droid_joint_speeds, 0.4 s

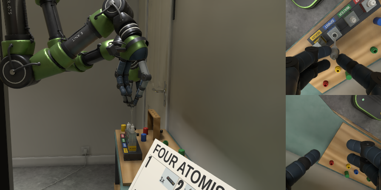R joints 12 -4 132 -26 -96 -147, 421 -340 1138, 0 0 -100, -57 82 0, 38, tips 0 -28 145, 12 27 147, -12 27 147. L joints -44 12 96 -41 -103 -103, 457 -45 1045, 0 0 -100, 71 70 0, 7, tips 0 13 145, 12 -11 146, -12 -11 146. Torso joints 816. Base. Camera 330 -1088 1251, 16 97 -16, 99 -15 3

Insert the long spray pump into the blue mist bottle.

[0.00, 0.00, 0.00, 0.00, 0.00, 0.00, 0.70, 0.000, 0.000, 0.000, 0.000, 0.000, 0.000, 0.000, 0.000, 0.000, 0.05, 0.02, -0.07, 0.08, 0.02, -0.02, 0.96, 0.000, 0.000, 0.000, 0.000, 0.000, 0.000, 0.000, 0.000, 0.000, 0.000, 0.000, 0.000, 0.000]
